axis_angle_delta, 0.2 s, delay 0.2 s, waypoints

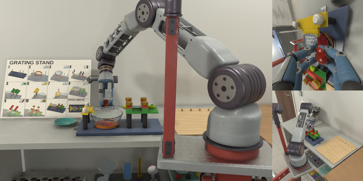R 598 475 942, -60 -15 -79, 78 10 -62, 2, tips 19 -11 144, 18 7 143, -18 8 143, -18 -8 143. Base. Camera -589 170 1281, 96 14 -22, 15 -99 0

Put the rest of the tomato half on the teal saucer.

position: 0.2 0.0 0.0; rotation: -0.28 0.94 -0.21 1.8; gripper: 0.0; thumb: 0.0 0.4 -0.1; index: 0.0 -0.6 -0.2; middle: 0.0 -0.5 -0.2; ring: 0.0 0.6 -0.1
base: 0.0 0.0 0.0
